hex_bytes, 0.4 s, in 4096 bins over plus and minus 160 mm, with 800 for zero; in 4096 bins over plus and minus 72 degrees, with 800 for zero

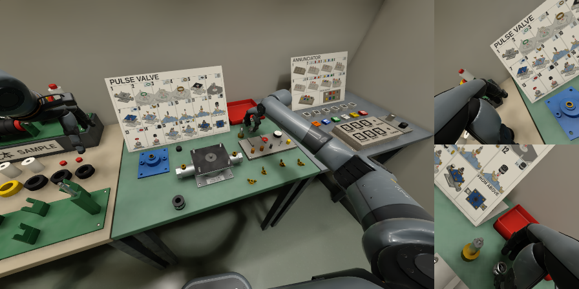R 176 495 628, 0 100 0, -48 0 88, 36, tips 17 21 123, 26 73 125, 6 73 124, -13 40 67. L -390 302 339, 1 100 1, 39 0 -92, 96, tips 17 13 122, 29 -106 123, 6 -107 125, -18 -107 121. Base. Head -8 45. Camera 535, 0 71 71, 100 0 0

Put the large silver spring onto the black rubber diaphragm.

7FB8058C7800800800A07800800800800800800800800800800800800800800800800800800000800800800800800800800800800800800800800800800800800
